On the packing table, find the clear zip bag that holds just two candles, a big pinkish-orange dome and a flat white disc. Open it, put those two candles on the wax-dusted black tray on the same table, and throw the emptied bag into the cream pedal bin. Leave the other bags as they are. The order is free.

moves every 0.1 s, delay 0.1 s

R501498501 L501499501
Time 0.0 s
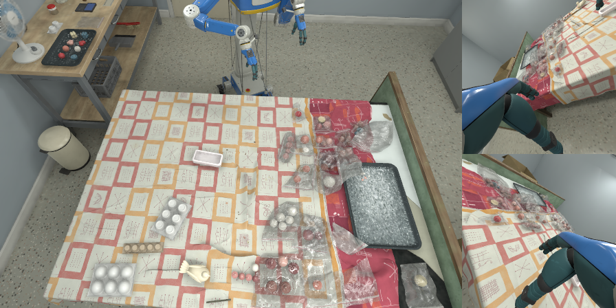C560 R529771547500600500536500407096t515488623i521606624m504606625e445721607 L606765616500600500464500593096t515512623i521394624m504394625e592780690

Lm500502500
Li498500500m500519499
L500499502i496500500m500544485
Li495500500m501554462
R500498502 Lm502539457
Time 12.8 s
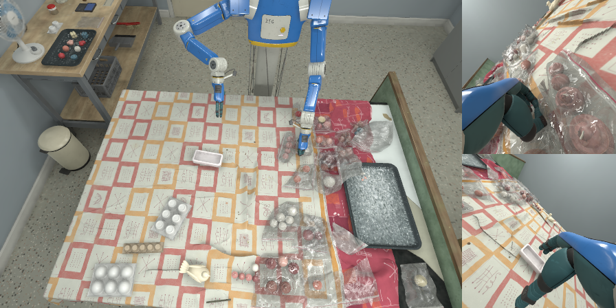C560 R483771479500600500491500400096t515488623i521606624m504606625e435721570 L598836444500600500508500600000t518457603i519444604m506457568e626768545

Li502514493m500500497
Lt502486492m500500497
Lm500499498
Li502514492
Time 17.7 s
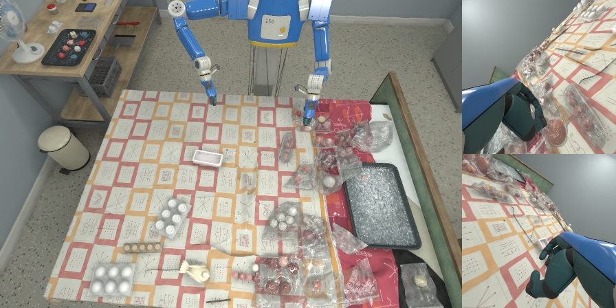C560 R471787502500600500529500404016t517525607i517569607m506544574e427707594 L594783460500600499514500599000t517458604i519445606m506455563e635769550

R498504508500497500500 L463498508500512501500
R499504507500497500500 L462499508500512500500
R499503507500497500500 L462499508500512500500
R499503507500496500500 L463498508500512500500
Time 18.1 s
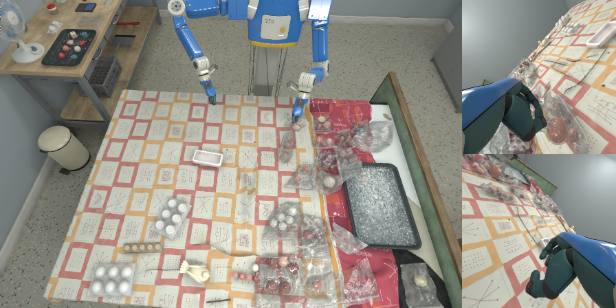C560 R470789505500600500533500406016t517525606i517569607m506543574e427706595 L580782463500600500529500596000t517458604i519445606m506455563e631769548

R499503507500496500500 L462498508500512501500
R499504507500497500500 L461498508500512501500e487495490
R499504507500497500500 L462499508500512500500e495491486
R499503507500497500500 L463498508500512500500e496489484
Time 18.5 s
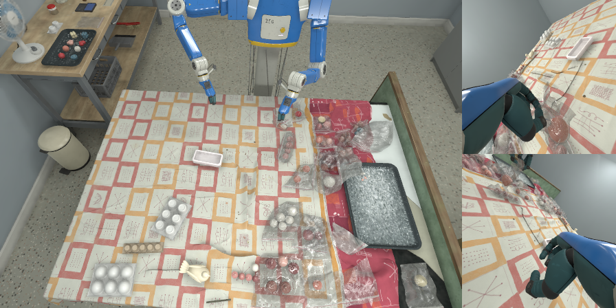C560 R469791507500600500538500407016t517525606i517569607m506543574e427704596 L564782467500600500545500589000t517457604i519445606m506455563e625768545

R499503507500497500500 L465499508500511501500e493490485
R499503506500497500500 L464499508500511501500e493488484
R500502506500497500500 L466499507500511500500e491488485
R500501504 L467499506500511501500e491487484
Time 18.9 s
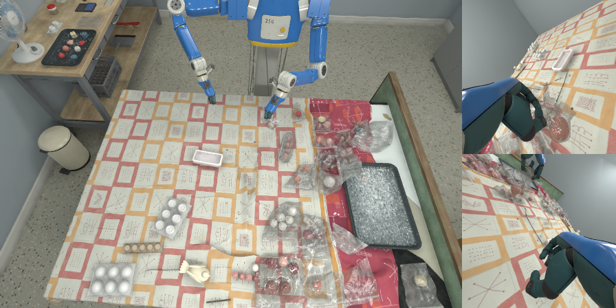C560 R468793510500600500542500409016t517525606i517569607m506543574e427703597 L546783470500600500561500579000t517457604i519445606m506455563e622762537

R501501503 L469501506500510501500e492487485
R501501502 L471502506500509500500e494485483
R502500502 L472502506500509501500e492484484
R501500502 L472501506500509501500e491483484
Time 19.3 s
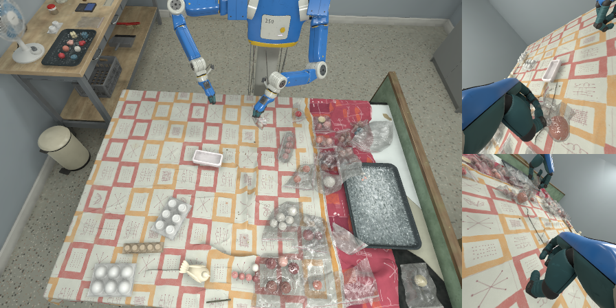C560 R468794511500600500543500410016t517525606i517569607m506543574e427703597 L534784473500600500571500571000t517457604i519445606m506455563e620758532

R501500502 L472501506500509501500e488483485
R501500502 L472501506500508500500e484487489
R501500502 L472501506500508501500
R502500502 L471502506500509501500
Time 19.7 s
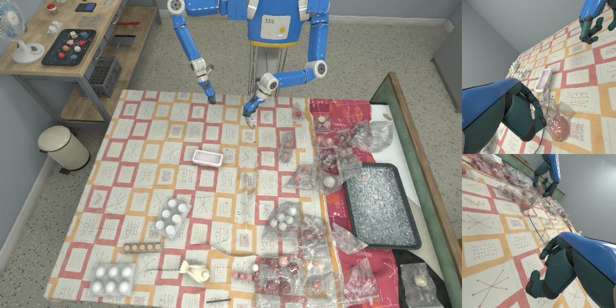C560 R468795511500600500543500410016t517525606i517569607m506543574e427704597 L522785475500600500579500561000t517457604i519445606m506455563e615751526

R502500502 L471502507500509500500
R501500502 L472501506499509500500
R501500502 L472501506499509501500
R501500502 L474501506500508501500
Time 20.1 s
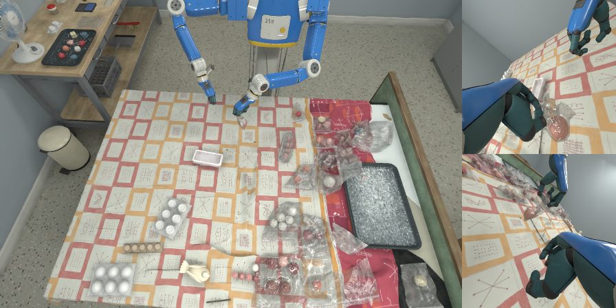C560 R468796512500600500543500410016t517525606i517569607m506543574e427704597 L509787478500600500586500551000t517457604i519445606m506455563e605748525

L484500505500505500500
hold
L501498501
hold
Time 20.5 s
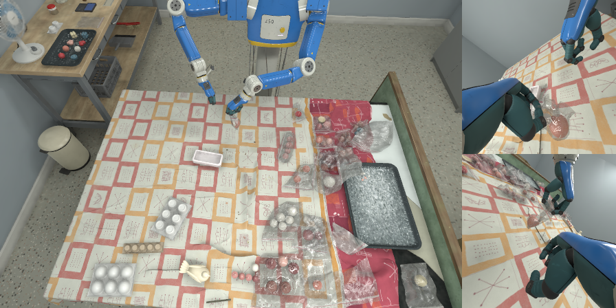C560 R467796512501600500543500410016t517525606i517569607m506543574e427704597 L502787479500600500590500544000t517457604i519445606m506455563e598746525

hold
hold
R502498502
R503497502 L502498501
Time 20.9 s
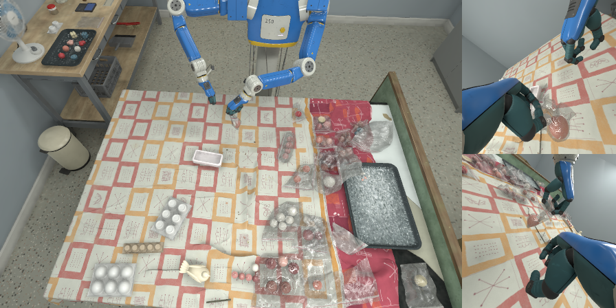C560 R468796512500600500543500410016t517525606i517569607m506543574e427704597 L502787479500600500590500544000t517457604i519445606m506455563e598746525

R502497502
hold
hold
hold
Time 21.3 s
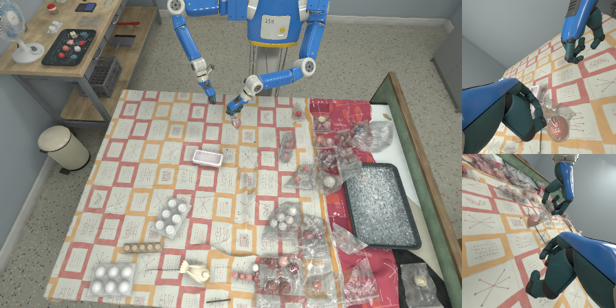C560 R468796512500600500543500410016t517525606i517569607m506543574e427704597 L502787479500600500590500544000t517457604i519445606m506455563e599746525

hold
R507495501495495496500 L507496504498502506500
R512492500491492492500 L513494507496504512500
R513491499489492491500 L516494508495505513500i503515490
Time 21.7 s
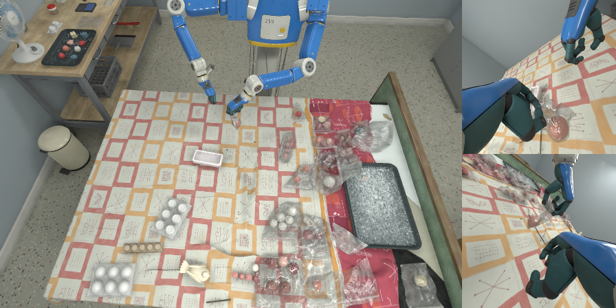C560 R469795512503600498546497411016t517525606i517569607m506543575e427703597 L502787479497600499590503543000t517457604i519445606m506455563e601747525

R512492498490492492500 L514494507495504512500e527513507
R511493498490492492500 L513495506496504512500e527510506
R512492498489491491500 L513495507496505513500e528511509
R511491499489491490500 L514494508495505514500
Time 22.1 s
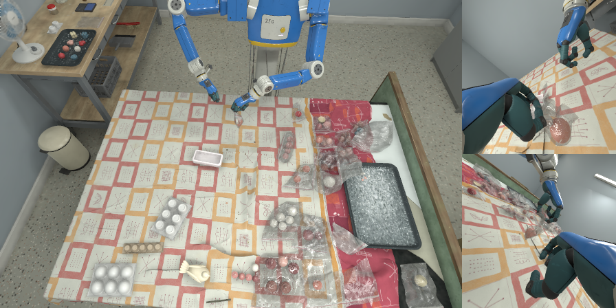C560 R475792510518597483555476420016t517525606i517569607m506543575e428711604 L508785482476597493590525536000t517457604i520445606m506455563e617756530

R511491499488490489500 L515494509495505515500
R512491498488490489500 L515495508495505515500
R513492497488491490500 L515495507495505515500
R513492497488491490500 L515495507495506515500
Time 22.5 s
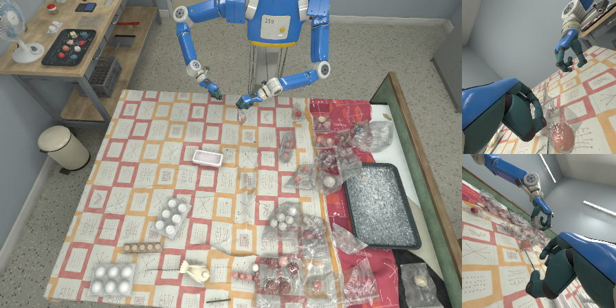C560 R479789509533590472560457432016t517525606i517569607m506543575e432727612 L513783484458590490586543528000t517457604i520445606m506455563e626760534

R513492497488490490500 L515495508495506515500
R513492497488490489500 L515496508495505515500
R514492497489490489500 L514496507495505514500
R515492497491491488500 L514496507496505514500
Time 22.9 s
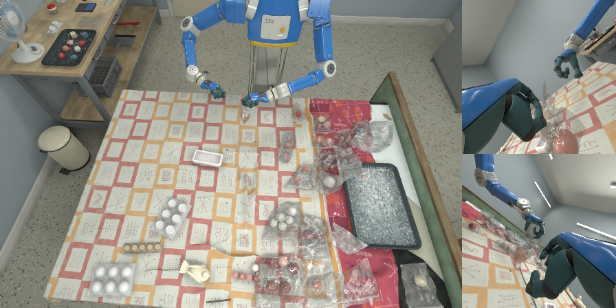C560 R484786507550578462560437450016t517525606i517569607m506543575e440744613 L518781487439578488576562518000t517457604i520445606m506455563e635762539

R515493496492491487500 L513496507497505515500
R516494496493490487500 L513497507498505516500
R517495496495490486500e522525479 L513497507498505516500
R518495496496490486500e524525478 L513497507498505516500
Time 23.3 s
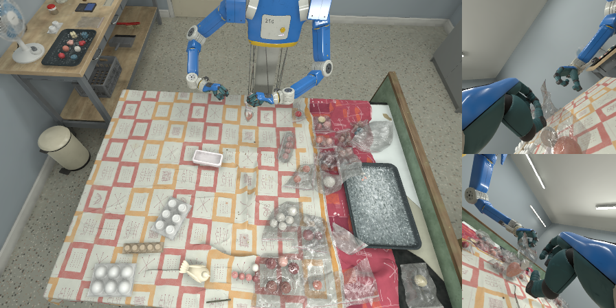C560 R492782504570560462552420469016t517525606i517569607m506543575e449758605 L523779490421561490560580510000t517457604i520445606m506455563e632772554

R519495495495491486500e526524477 L512497507498505516500e487510515
R519494495495491486500e526521475 L512497506499505515500e489506509
R519495496496490485500e526518473 L512497506499505515500e488504507
R519495496496490486500e527516472 L512498507499505515500e486504506
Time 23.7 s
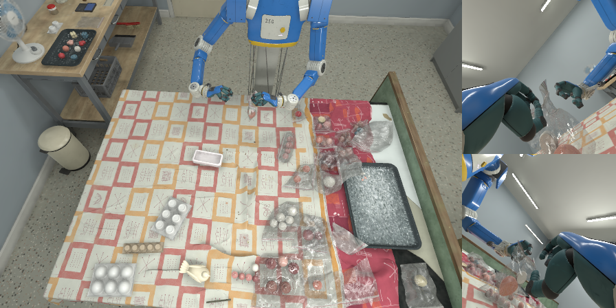C560 R499780503584543468539410480016t517525606i517569607m506543575e457765598 L527778492410544495543590505000t517457604i520445606m506455563e629775558

R520495495495490486500e530515471 L512498507498505516500e486503503
R520495495495490486500e531512470 L512497506498505516500
R520495495495490485500e530509469 L512497506499505516500
R520495495496491485500e527504469 L511497506499505515500
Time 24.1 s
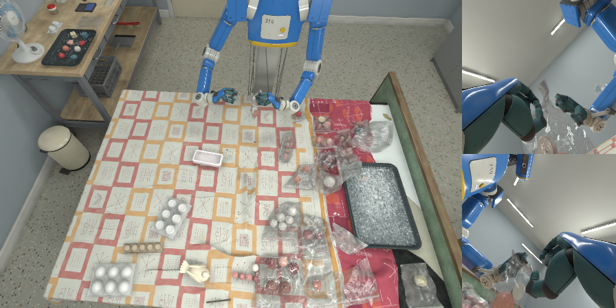C560 R507778500595522479521403492016t517525606i517569607m506543575e469771586 L532777494402522501522598502000t517458604i520445606m506455563e623776560

R520495495496491486500e524500468 L511498507499505515500
R517495497496492489500e519498473 L509498506499504512500
R510497499498495494500e509499484 L505498504499502507500
Re502499494
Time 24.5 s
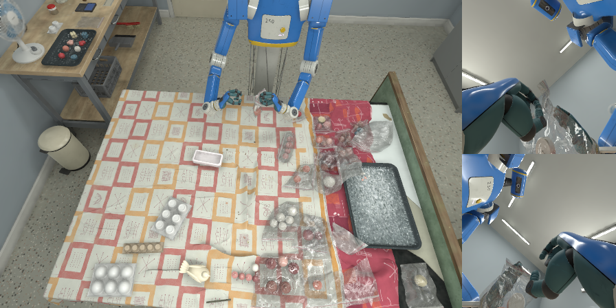C560 R515776498600501491501400500016t517525606i517569607m506543575e479772574 L536776496400502507502600500000t517458604i520445606m506455563e618776559

hold
hold
R500498501
hold
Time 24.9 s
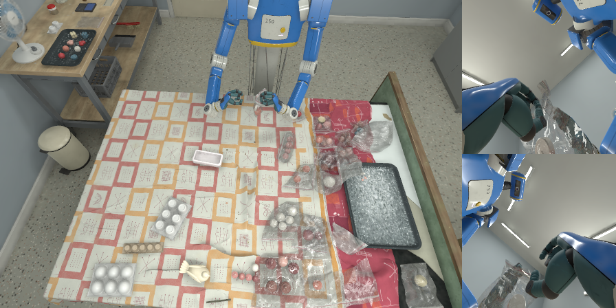C560 R515776498600500492500400500016t517525606i517569607m506543575e480772573 L536775497400499507499600500000t517458604i520445606m506455563e617776559

R500498500 L500499500
R500499500
L500499501
hold
